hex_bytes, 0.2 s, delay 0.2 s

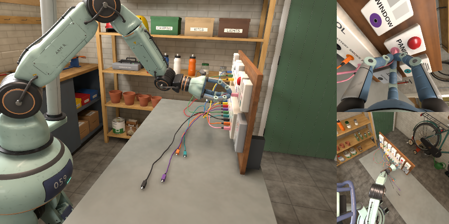R 234 244 833, 96 15 -23, -13 -50 -86, 1, tips 0 -7 146, 8 6 147, -7 5 146. Base. Camera 477, 1 36 93, 100 -3 0

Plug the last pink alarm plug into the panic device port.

8067FD7BD800800800D1D80077081F8AD86382C755860837800800800
